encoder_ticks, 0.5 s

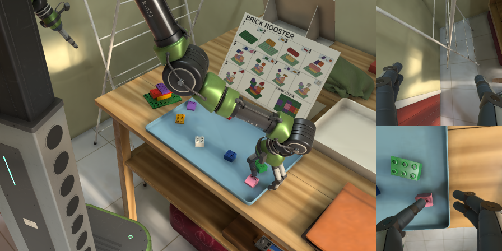R joints 82 19 51 19 -106 29, 173 -623 44, 0 0 -100, -37 -93 0, 49, tips 0 -34 145, 12 33 146, -12 33 146. L joints 18 -12 110 29 -91 27, 488 280 194, 66 10 -74, -42 -78 -47, 126, tips 0 75 145, 12 -74 147, -12 -74 147. Torso joints 816. Base. Camera -657 -661 951, 71 25 -66, 36 -93 4
2980,2269,2631,2268,846,2380,49,0,-34,145,12,33,146,-12,33,146,2253,1911,3299,2373,1007,2360,126,0,75,145,12,-74,147,-12,-74,147,816,0,0,2048

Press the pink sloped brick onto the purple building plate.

2967,2214,2738,2281,802,2411,50,0,-33,145,12,33,146,-12,33,146,2253,1911,3299,2373,1007,2360,126,0,75,145,12,-74,147,-12,-74,147,816,0,0,2048
